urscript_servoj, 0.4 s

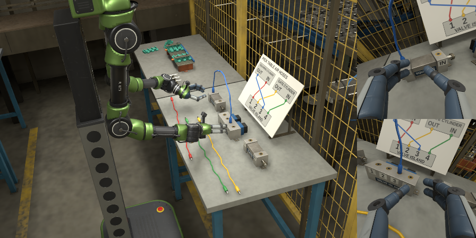R joints -2 -18 90 71 -49 -7, 499 -102 960, 93 21 -29, 30 -89 34, 27, tips 0 -23 146, 12 22 146, -12 22 146. L joints 29 -12 83 69 -66 -18, 528 282 955, 97 -3 -25, -13 -92 -38, 27, tips 0 23 146, 12 -22 146, -12 -21 146. Torso joints 818. Base. Camera -26 -1524 2003, 18 82 -54, 96 -26 -9
servoj([-0.0377, -0.3211, 1.5737, 1.2373, -0.8538, -0.1139]) # right
rq_move(200) # right
set_thumb([0.000, -0.023, 0.146]) # right
set_index([0.012, 0.022, 0.146]) # right
set_middle([-0.012, 0.022, 0.146]) # right
servoj([0.5048, -0.2010, 1.4454, 1.2073, -1.1537, -0.3185]) # left
rq_move(200) # left
set_thumb([0.000, 0.023, 0.146]) # left
set_index([0.012, -0.022, 0.146]) # left
set_middle([-0.012, -0.021, 0.146]) # left
set_torso([0.818])
set_base([0.000, 0.000, 0.0000])

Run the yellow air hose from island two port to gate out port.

servoj([0.3212, -0.2762, 1.7541, 0.7530, -1.4926, -0.0164]) # right
rq_move(199) # right
set_thumb([0.000, -0.023, 0.145]) # right
servoj([0.3926, -0.2400, 1.6961, 0.7538, -1.3834, -0.0694]) # left
set_thumb([0.000, 0.023, 0.145]) # left
set_middle([-0.012, -0.022, 0.146]) # left
set_base([0.000, 0.000, -0.0002])
